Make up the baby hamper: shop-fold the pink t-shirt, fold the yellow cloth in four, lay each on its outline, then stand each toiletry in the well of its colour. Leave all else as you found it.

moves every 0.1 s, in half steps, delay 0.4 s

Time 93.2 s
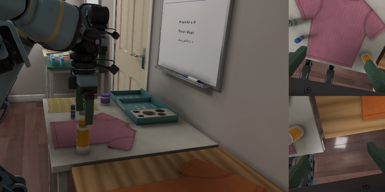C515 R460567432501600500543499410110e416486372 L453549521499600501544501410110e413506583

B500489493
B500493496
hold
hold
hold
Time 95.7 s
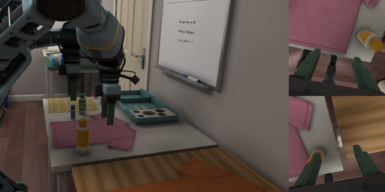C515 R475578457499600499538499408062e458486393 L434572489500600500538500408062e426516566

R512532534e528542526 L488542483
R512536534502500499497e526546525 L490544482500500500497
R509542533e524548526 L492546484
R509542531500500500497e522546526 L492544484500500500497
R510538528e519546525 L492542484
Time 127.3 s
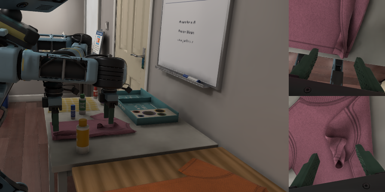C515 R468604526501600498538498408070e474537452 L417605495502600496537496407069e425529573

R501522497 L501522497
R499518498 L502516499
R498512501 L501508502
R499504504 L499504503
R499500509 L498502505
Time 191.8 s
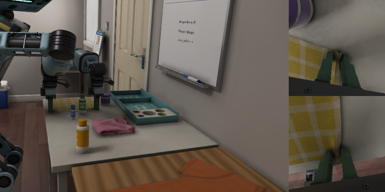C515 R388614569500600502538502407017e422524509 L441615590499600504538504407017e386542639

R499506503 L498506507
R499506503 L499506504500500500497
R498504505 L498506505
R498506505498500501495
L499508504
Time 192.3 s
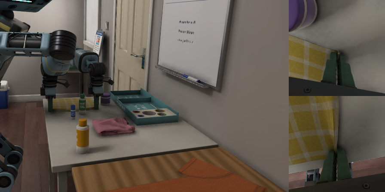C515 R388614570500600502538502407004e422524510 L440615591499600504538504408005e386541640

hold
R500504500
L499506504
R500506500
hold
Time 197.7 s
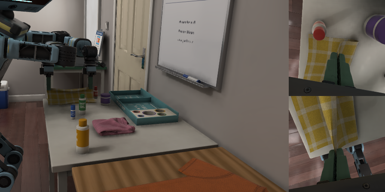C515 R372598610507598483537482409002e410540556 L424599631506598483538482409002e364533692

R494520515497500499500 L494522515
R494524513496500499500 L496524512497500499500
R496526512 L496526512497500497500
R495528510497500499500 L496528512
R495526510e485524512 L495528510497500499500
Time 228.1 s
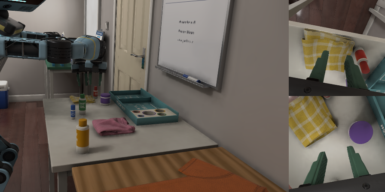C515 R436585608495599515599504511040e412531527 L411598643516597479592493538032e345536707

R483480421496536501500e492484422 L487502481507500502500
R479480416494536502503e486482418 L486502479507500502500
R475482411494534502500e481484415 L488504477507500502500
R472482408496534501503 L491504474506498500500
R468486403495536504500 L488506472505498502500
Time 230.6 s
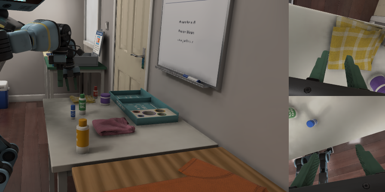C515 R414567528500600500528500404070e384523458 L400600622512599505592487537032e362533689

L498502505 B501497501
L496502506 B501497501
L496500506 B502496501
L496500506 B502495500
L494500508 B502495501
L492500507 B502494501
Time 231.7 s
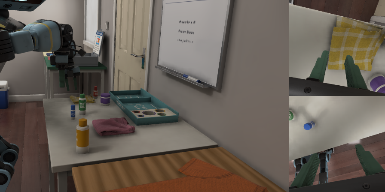C515 R416567525500600500529500404070e386523455 L400600622512599505592487538032e361534689

L488500515500502500500 B504491502
L488500515 B504490502
L490500514 B504490501
L486500515e488492515 B504489502
L484500516 B505489502
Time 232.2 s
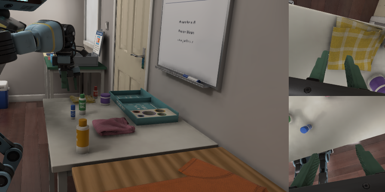C515 R419567522500600500529500404070e390523452 L400600623512599505592487538032e361533689

L485500518 B505488502
L487498517 B505488502
L485500518501502502500 B505487502
L483500519 B505487502
L484502520 B505487502
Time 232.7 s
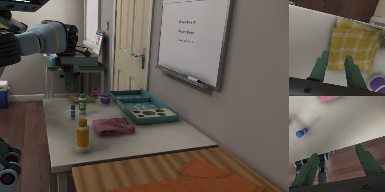C515 R424567518500600500530500405070e394524448 L400600623512599505592487538032e361533689

L484500520 B505487502
L483500519 B505486502
L484500520500502500500 B506486502
L482500521 B506485503
L483500523 B506485503
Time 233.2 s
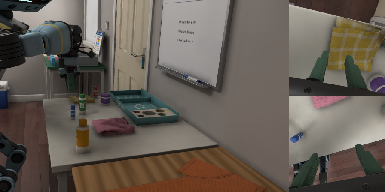C515 R429567513500600500531500405070e400524443 L400600623511599505592488538032e359532688

L480500522 B506485503
L480500522 B506485502
L481502524500502500500 B506484502
L481502524 B506484502
L481500524 B507484503
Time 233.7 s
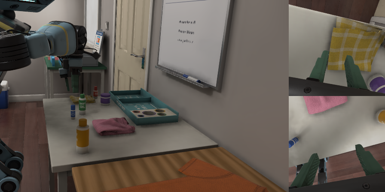C515 R435567508500600500532500405070e406524437 L400600623511599505592488538032e357532687

L481500524e471494514 B507484503
L481500524500502500500e469492515 B507484503
L481500524e465496516 B506483503
L479500524e465498514 B506483503
L479500524 B507483502
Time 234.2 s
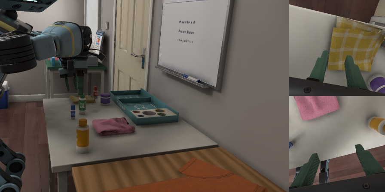C515 R441567502500600500532500405070e413524431 L400600623511599505592487538032e354532686

L481500524 B507484502
L481502526 B507484503
L479500524500502500500 B506484503
L478500522 B506483503
L479500524 B507483503
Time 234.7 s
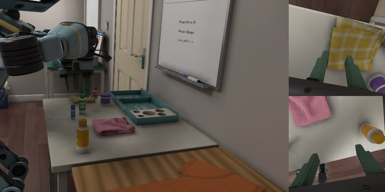C515 R448567496501600500533500406070e421524425 L400600623512599505592487538032e349531682

L479500524 B507483503
L481500524500502500500 B507484502
L481500524 B506484502
L479500524 B506484503
L481500524 B506484503
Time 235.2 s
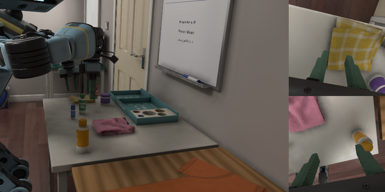C515 R454567491500600500534500406070e428524419 L399600623512599505592487538032e344531678

L483500523 B506484503
L483500523500502500500 B506485502
L480500522 B506485502
L480500522 B506485502
L482500521 B506485503
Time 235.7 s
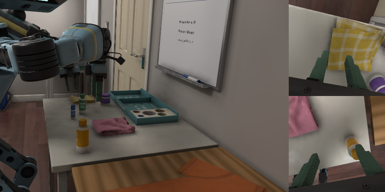C515 R461567484500600500535500406070e436524413 L400600623512599505592487538032e338531673

L484500520 B506486503
L484500520 B506486502
L484500520500502500500 B506487502
L483500519 B505487502
L483500519 B505487502
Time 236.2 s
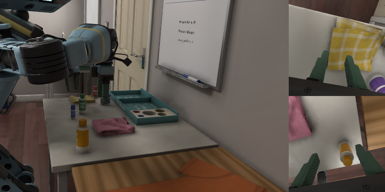C515 R467567479500600500536500407070e442524407 L399600623512599505592487538032e332531666

L483500519 B505487502
L485500518 B505488502
L487502517 B504488502
L487500517500502500500 B504489502
L486500515 B504490502
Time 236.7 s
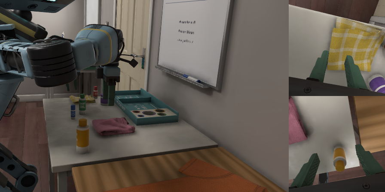C515 R473567474500600500537500407070e449524402 L400600623512599505592487538032e328531659

L488500515 B504490502
L488500515 B504490502
L488500515 B504491501
L489500512 B504491501
L491500511 B503492501
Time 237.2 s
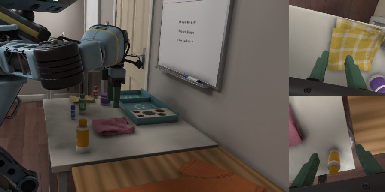C515 R477567470500600500538500407070e454524398 L399600623512599505592487538032e324531653

L491500511 B503492502
L491500511 B503493501
L491500510 B503494501
L493500509500502500500 B502494501
L494500508 B502495501
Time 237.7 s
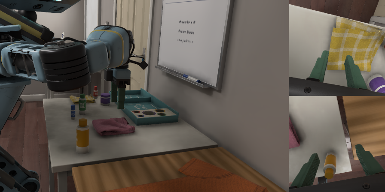C515 R481567468500600500538500408070e458524395 L400600623512599505592487538032e322531647

L496500506 B502495501
L496500506 B502496500
L496500506 B501497500
L495500504 B501498500
B501498501
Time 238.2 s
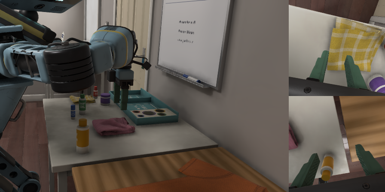C515 R484567466500600500538500408070e461524393 L400600623512599505592487538032e320530643

hold
L500500500 B500499500
hold
hold
hold
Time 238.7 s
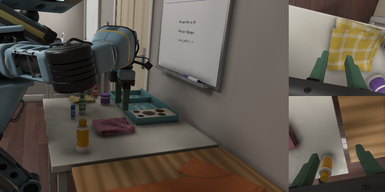C515 R485567465500600500539500408070e463524392 L400600623512599505592487538032e320530641

hold
L500506500
L500512500500498500500
L501520497
L501528497500496500500
L501532497
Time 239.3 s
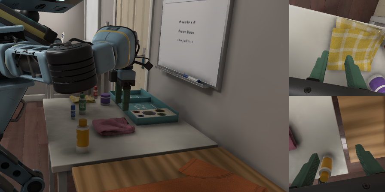C515 R485567464500600500539500408070e463524391 L400600623512599505592487538032e320530641

L502534499500498500500
L501534497500498500500
L503530497500496500500
L501522497
L500514500500498500500
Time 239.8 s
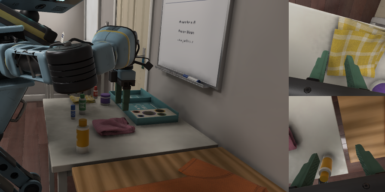C515 R485567464500600500539500408070e463524391 L400606622512599505591488540032e322531642

L500508500
hold
hold
hold
hold
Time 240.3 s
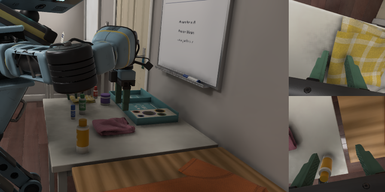C515 R485567464500600500539500408070e463524391 L400613622511599505590488542032e325532643

L502502499
L503504501
L501506502
L500506500
L500506500
L500506500
L500506500
L500504500
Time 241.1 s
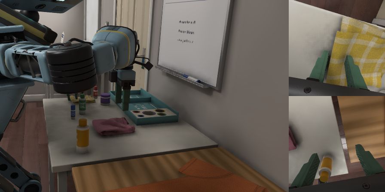C515 R485567464500600500539500408070e463524391 L400614622511599505590487542032e326532643

L500506500
hold
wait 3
L503504501500500500496
hold
L505504502499500498496
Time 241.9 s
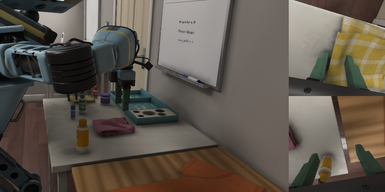C515 R485567464500600500539500408070e463524391 L400615622511599505590488542032e326532643

L508504504
L508504504499500498495
hold
L505502502500500500496
L508502504
L508502504499500498496
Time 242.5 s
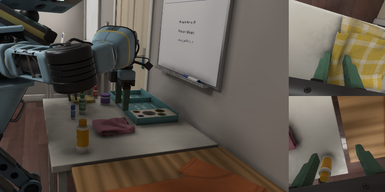C515 R485567464500600500539500408070e463524391 L401615622511599505590489542024e327532644

L505504502
L503504501500500500497
L503504503
L505504502500500500495
L505504502
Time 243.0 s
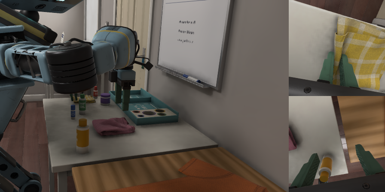C515 R485567464500600500539500408070e463524391 L402615623511599505590488542012e328532644

hold
hold
hold
hold
L501506502
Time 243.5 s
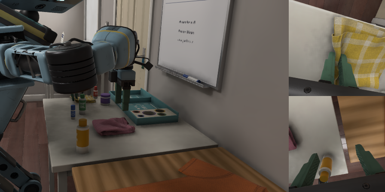C515 R485567464500600500539500408070e463524391 L404615623512599505590487542009e329533644

hold
L500504500
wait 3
L501498502
L501496502
L503490501
L503480501
L503472501
L504468501
L504464501
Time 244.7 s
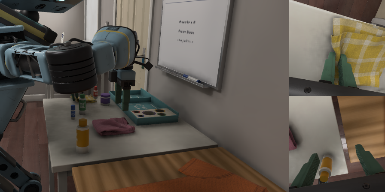C515 R485567464500600500539500408070e463524391 L404615624512599505590488542008e329533644

L504462501
L505462502498498501500
L507464502
L508464504500500500500
L508462504502502499500
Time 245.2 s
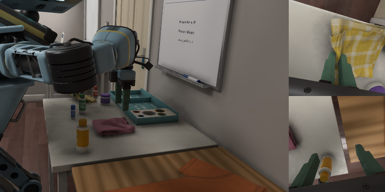C515 R485567464500600500539500408070e463524391 L405608624511599505590488542008e327531644

L507460502
L507458502501500497500
L510456503
L510456503
L512454504502502499500
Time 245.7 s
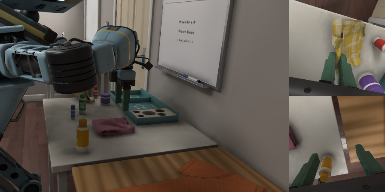C515 R485567464500600500539500408070e463524391 L407597625512599505590488542008e327530644

L512456504501502497500
L514460504
L517464505
L519466506501502497500
L523466507
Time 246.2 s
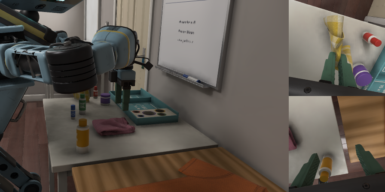C515 R485567464500600500539500408070e463524391 L409586625513599505590486542008e328529644

L529466509501500497500
L533466510
L538468512501500497500
L541470513501500497500
L543474515501500497500e537486508
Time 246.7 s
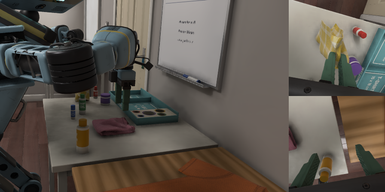C515 R485567464500600500539500408070e463524391 L414575627515599506590484541008e332528645

L545478514501500497500
L545484514501500497500
L543490513501500497500
L543494513503500497500
L543498513
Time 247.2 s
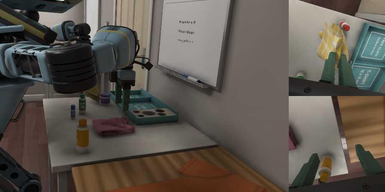C515 R485567464500600500539500408070e463523391 L423567630517598507589482541008e341526647

L543502513501500497500
L545502514501500496500e534492501
L547502513
L548502515501502497500
L550502515501502497500
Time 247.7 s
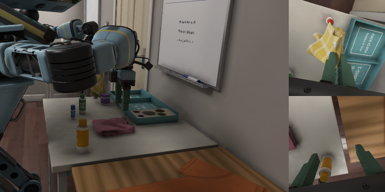C515 R485567464500600500539500408070e463523391 L436564634519598508589479541007e352525648

L548506515501500497500
L548504515503500497500
L548504515
L547506513501500497500
L547508513501500496500
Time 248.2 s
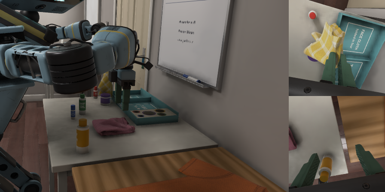C515 R485567464501600500539500408070e463524391 L449565637521597508589477540007e362523647

L545506514
L545506514501502497500
L543506515501502497500
L541508513501500497500
L538508512503500497500
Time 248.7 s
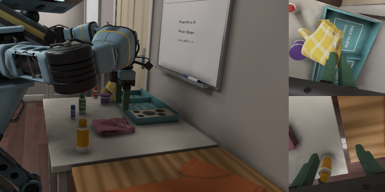C515 R485567464500600500539500408070e463524391 L460566641523597510588475539007e372524646

L536508513503500497500e530498489
L534508513501500497500e526494489
L536510513e530502488
L536514513501500497500e531506487
L534518513501500497500
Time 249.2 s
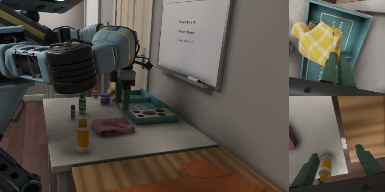C515 R485567464500600500539500408070e463524391 L473569645526596511588472538007e382525643

L534514513
L534522512501500497500
L534518513
L532518512
L529520511501500497500
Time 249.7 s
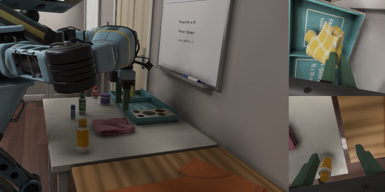C515 R485567464501600500539500408070e463523391 L482571648528595511588470538007e390525640

L527518510
L522514509501500497500
L519512506
L512510504501500497500
L508506504
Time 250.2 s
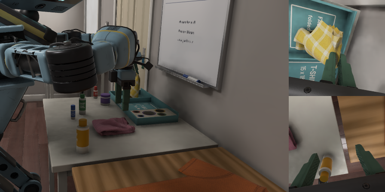C515 R485567464500600500539500408070e463523391 L491577651529595512587468538007e398528635

L503502503
hold
hold
hold
hold
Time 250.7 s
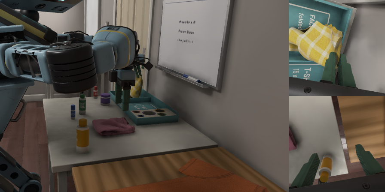C515 R485567464500600500539500408070e463523391 L495580653531594513586466538007e402529632

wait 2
L497496499
L492490496499500503500
L487480494
L483472493499500503500
L478466493499500504500
L478462491498500505500
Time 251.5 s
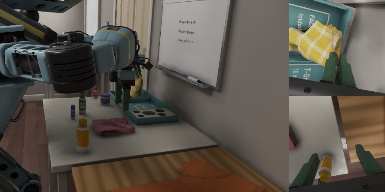C515 R485567464500600500539500408070e463523391 L495580653531594513586467537007e402529632

L475458490
L475456488499500503500
L475456488499500504500
L475458490
L478458491497500503500
